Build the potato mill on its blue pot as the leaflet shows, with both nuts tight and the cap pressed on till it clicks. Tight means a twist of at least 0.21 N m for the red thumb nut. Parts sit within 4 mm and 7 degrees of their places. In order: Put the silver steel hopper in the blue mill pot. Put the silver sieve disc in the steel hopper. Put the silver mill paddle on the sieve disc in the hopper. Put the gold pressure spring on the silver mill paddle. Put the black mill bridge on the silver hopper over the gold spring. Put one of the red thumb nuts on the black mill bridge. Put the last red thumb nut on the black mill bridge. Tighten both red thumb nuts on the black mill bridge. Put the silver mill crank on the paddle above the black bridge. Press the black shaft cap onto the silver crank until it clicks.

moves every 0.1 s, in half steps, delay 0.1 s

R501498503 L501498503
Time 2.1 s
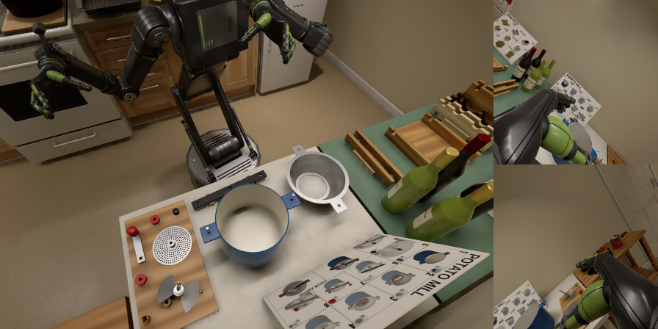C554 R383608381585522453455486412096t515488623i521606624m504606625r487607622l472604602e377663465 L515581401461522410408496539096t515512623i521394624m504394625r487393622l472396602e570615470

L504500499501500496500
L509502497504500489500
R502498501 L518508489510502476500
L528512484516504463500
L536516478519506451500
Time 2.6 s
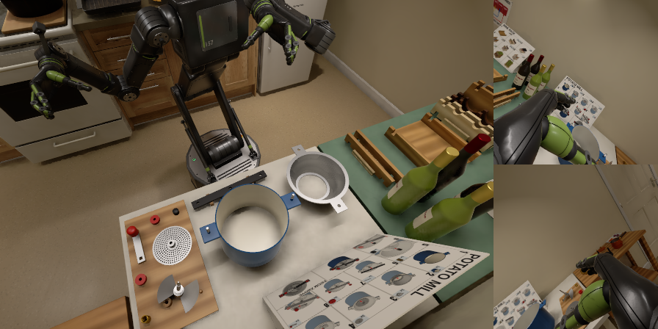C554 R383608381585522453455486412096t515488623i521606624m504606625r487607622l472604602e377663465 L520584398466537414410513541096t515512623i521394624m504394625r487393622l472396602e573611472

L540520473521508444500t500499500i500501500m500501500r500501500l500501500e530456526
L542524471522510442500t500496501i500502501r500503500l500502501
L544526474520514443500t500482504i500510503m500508500r500506500l500504502
L546532474520518443500t500495501i500506501m500505500l500502501
L549534477517522445500t500498500i500504500m500505500r500505500l500502501
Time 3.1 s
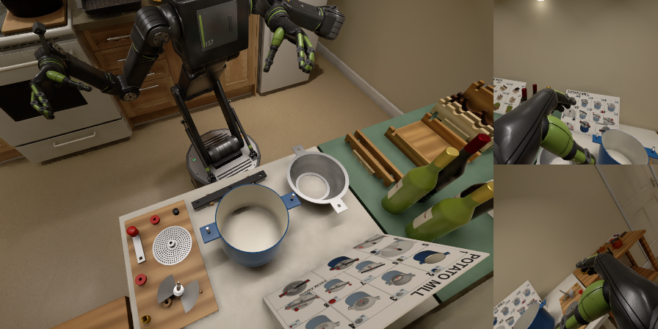C554 R383608381585522453455486412096t515488623i521606624m504606625r487607622l472604602e377662465 L530592391483565426429545555085t515501626i521402627m504400625r487399622l472399604e581603480

L554538481513528443500t500502499i500504499m500505500r500505500l500505503e531490547
L555544484510532447500t500499499i500502498m500505500r500505500l500506503e535492557
L555550490507536450500t500497499i500504498m500505500r500505500
L555550498505538451500t500497500i500500499m500505500r500505500
L556560507507540450500t500497500m500501500r500504500l500502501
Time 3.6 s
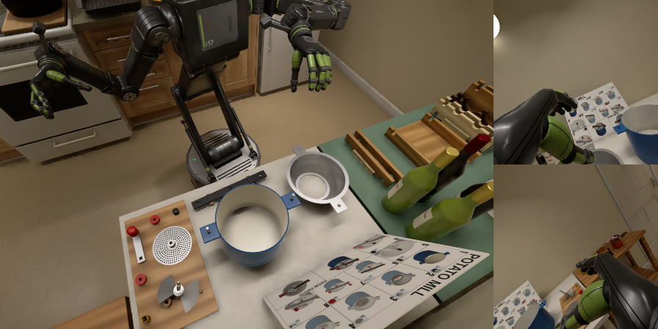C554 R383608381585522453455486412096t515488623i521606624m504606625r487607622l472604602e377662465 L545605387498576436478562575078t515500624i521408625m504407625r488407621l472405607e589602495

L554560515510542453500t500489501i500505500m500503500
L552562522512544454500t500499500i500501500m500501500
L549562532512544455500t500490500i500506500m500504500
L544558534510538461500t500503499i500499500m500501500e509448547
L534546531507530471500
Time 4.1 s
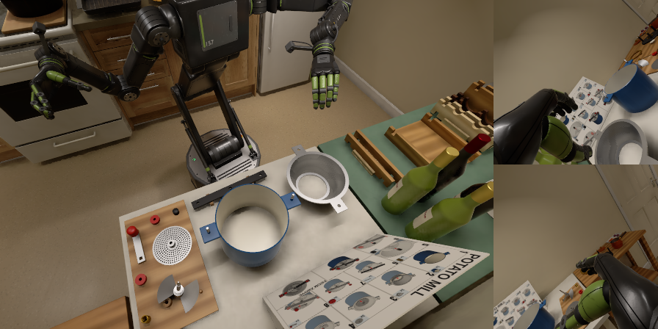C554 R383608381585522453455486412096t515488623i521606624m504606625r487607622l472604602e377663465 L560624394509582443537550578068t515493625i521412626m504410625r488409621l472407608e594594510

L527540529508526475500
L525536527507524477500t500502500
L525534527507522477500e493458508
L524530524508518480500
L519534527510518482500
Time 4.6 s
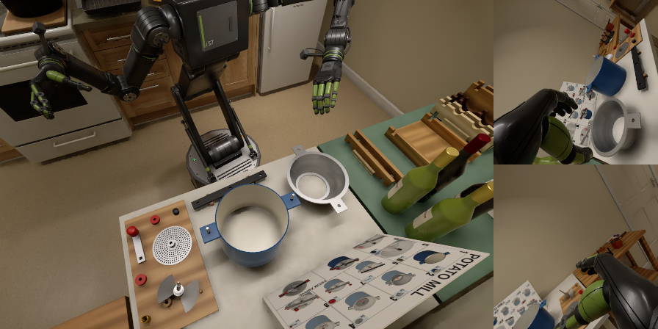C554 R383608381585522453455486412096t515488623i521606624m504606625r487607622l472604602e377663465 L566634401515583446561535571072t515497624i521410626m504410625r488409621l472407608e593584514

L519532527509518484500
L520534529510520480500e509548518
L524544537512526474500e507540519
L528552544515530471500e504530514
L522540536514524475500
